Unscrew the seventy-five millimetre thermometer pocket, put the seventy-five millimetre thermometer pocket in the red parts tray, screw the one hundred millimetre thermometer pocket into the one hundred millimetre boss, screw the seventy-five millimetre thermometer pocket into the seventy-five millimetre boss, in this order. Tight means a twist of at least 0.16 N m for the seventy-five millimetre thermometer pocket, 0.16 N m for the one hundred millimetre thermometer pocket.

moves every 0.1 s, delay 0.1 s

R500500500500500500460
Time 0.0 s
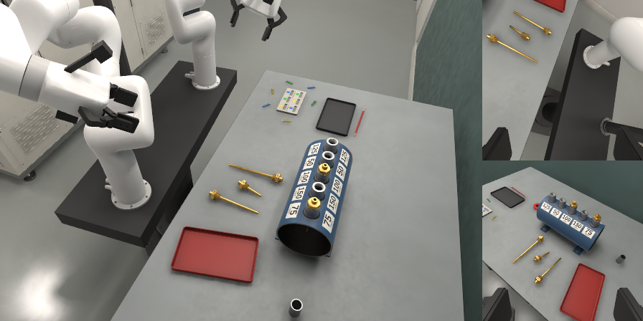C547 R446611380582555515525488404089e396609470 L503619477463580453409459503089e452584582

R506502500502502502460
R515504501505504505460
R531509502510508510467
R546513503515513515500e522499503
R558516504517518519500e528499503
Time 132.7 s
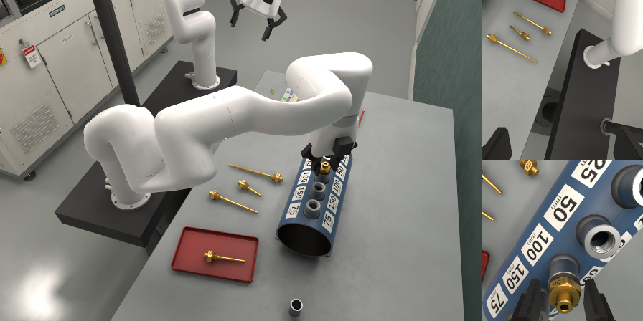C547 R549659388500600501593500536040e447616367 L503619477463580453409459503089e452584582

R500500501500439500500e505511496
R500500500500453501500e504508497
R501500499500476500500
R500501501500493500500
hold
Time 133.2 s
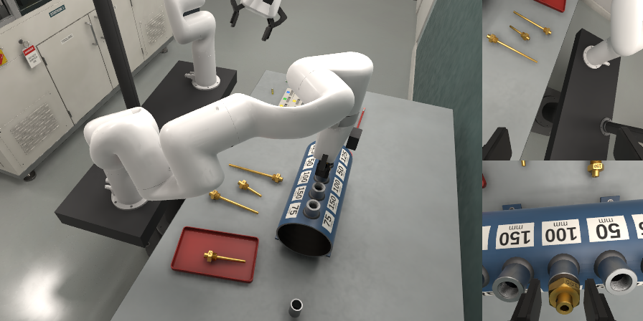C547 R549659388500600500543499590041e449620365 L503619477463580453409459503089e452584582

hold
R500500500500500500460
hold
hold
hold
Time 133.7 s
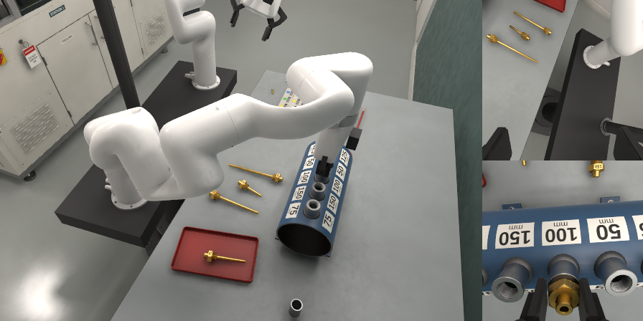C547 R549660389500600501543499590027e449620365 L503619477463580453409459503089e452584582

hold
hold
R499500499499504500500
R499500499499524500500
R499500499500547501500
R499500499500559501500e497490505
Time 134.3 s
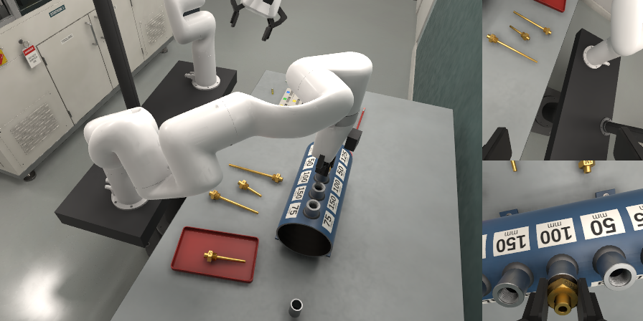C547 R549660389501600500561499579026e449619365 L503619477463580453409459503089e452584582

R499500499500562501500e497491505
R499500499500562501500e497490506
R499500499500562501500e496488507
R499500499500562501500e496488508
R499500499500562501500e496488509
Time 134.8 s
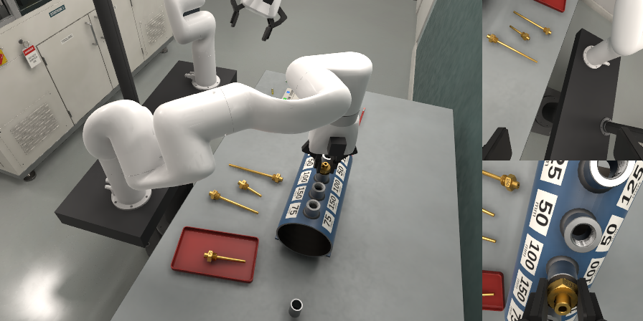C547 R549660389501600500599500484026e447614368 L503619477463580453409459503089e452584582

R499500499500563501500e497488509
R499500499500562501500e497488509
R499500499500562500500e497488510
R499500499500562500500e497488511
R499500499500562500500e497488512
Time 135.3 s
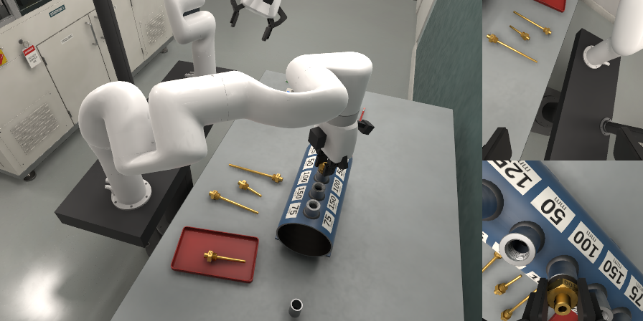C547 R549660389500600500531500405026e445608372 L503619477463580453409459503089e453584582

R499500499500563500500e497488512
R499500499500563500500e497489513
R499500499500562500500e497489513
R499500499500562500500e497489514
R499500499500562500500e498490514
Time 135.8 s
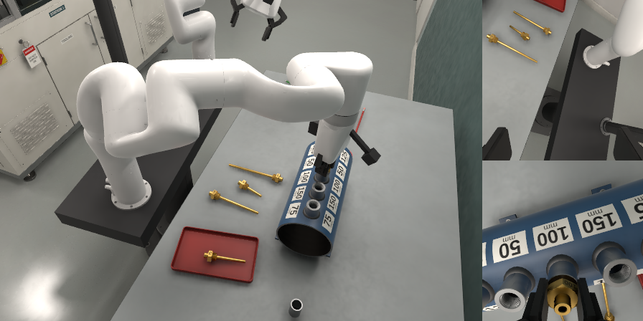C547 R549660389500600500430500429026e443603379 L503619477463580453409459503089e453584582

R499500499500562500500e498491513
R499499499500563500500e498492513
R499499499500563500500e499492514
R499499499500563500500e499493513
R499499499500562500500e499493513
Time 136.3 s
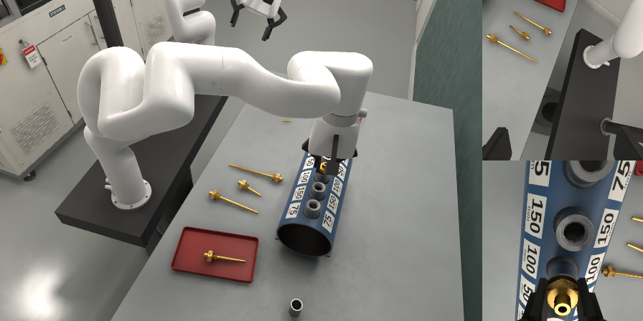C547 R549660389500600500404500530026e443598385 L503619477463580453409459503089e453584582

R499499499500558500500e499494512
R499499499500538500500
R499499499500515500500
hold
R499499499500501500500
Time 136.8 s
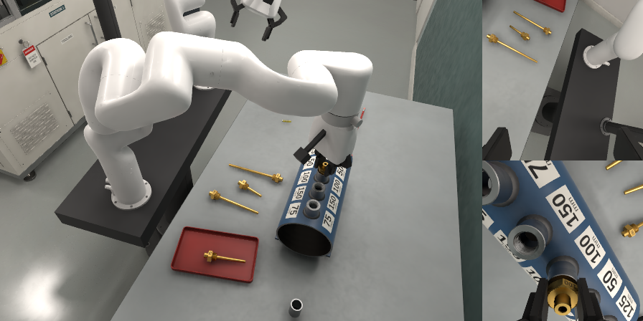C547 R549660389500600500442500582026e442596390 L503619477463580453409459503089e453584582

hold
hold
R499499499500500500514
hold
hold
hold
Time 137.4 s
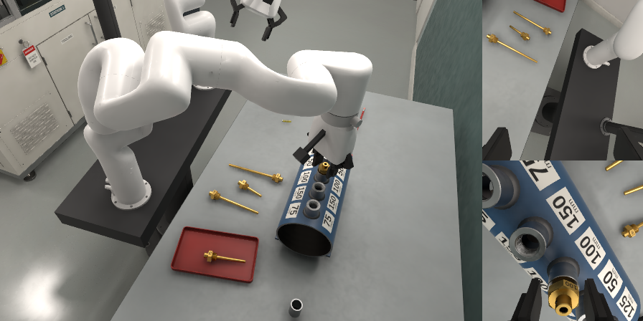C547 R549660388500600500443500582040e442596390 L503619477463580453409459503089e452584582

R501500501500487500500
R501500500500464500500
R500500500500447500500e501505489
R499501499500440500500e500507486
R500500500500439500500e501507486
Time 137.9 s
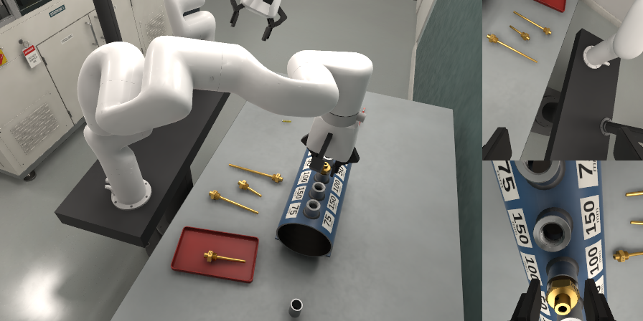C547 R549660388500600500409500541040e442597388 L503619477463580453409459503089e452584582

R500500501500438500500e501508487
R500500500500438500500e502508487
R500500499500438500500e502509487
R500500500500439500500e502509487
R500500500500438500500e503510487
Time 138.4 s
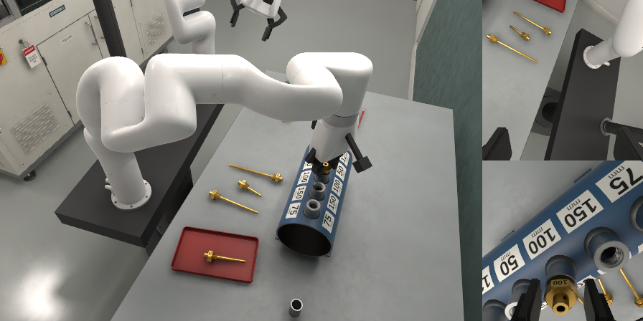C547 R549660388500600500421500438040e443601381 L503619477463580453409459503089e452584582

R500500500500439500500e503511487
R500500500500439500500e503511488
R500500500500439500500e504511488
R500500501500439500500e504512489
R500500499499439500500e504512489
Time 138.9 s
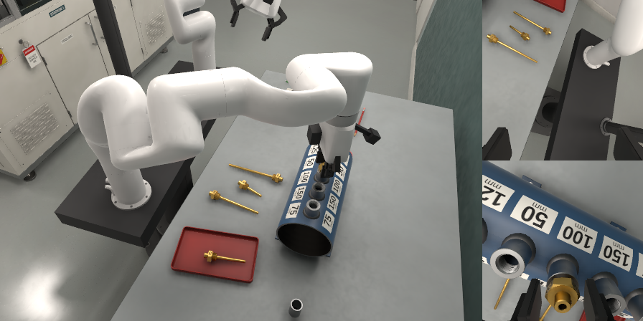C547 R549660389500600500519500402040e444606374 L503619477463580453409459503089e452584582

R500500500499438500500e505512490
R500500500500438500500e505512491
R500500500500439500500e505512492
R500500500500439500500e505512493
R500500501500439501500e506511494
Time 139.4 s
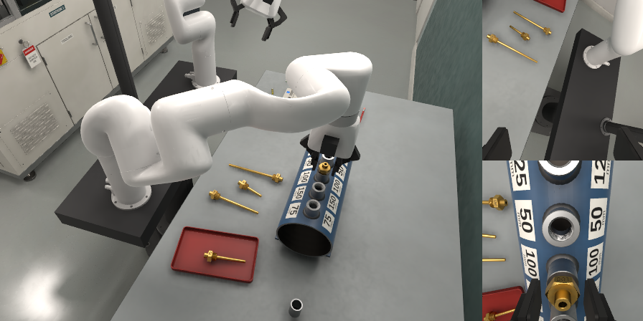C547 R549660388501600500596500472040e446612369 L503619477463580453409459503089e452584582

R500500501500439500500e506511495
R500501500499439500500e505511495
R500500499499439500500e505511495
R501500501500439500500e505510496
R500500500500451500500e504508497
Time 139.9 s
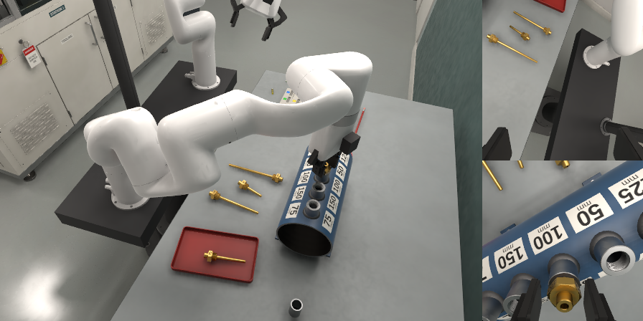C547 R549659388500600500570500572040e448618366 L503619477463580453409459503089e452584582

R500500500500475500500
hold
hold
hold
R500500500499500500460
hold
